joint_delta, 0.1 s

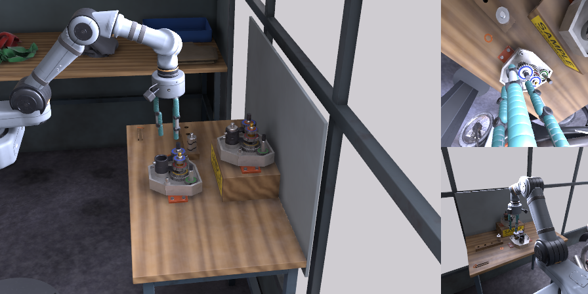R joints -5 12 33 77 -22 81 -117, 637 -25 164, 2 2 -100, 100 -6 2, 48. Torso joints 760. Base. Camera 519 -1633 1020, 15 86 -49, 99 -16 2

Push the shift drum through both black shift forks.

R483467562392496546545478
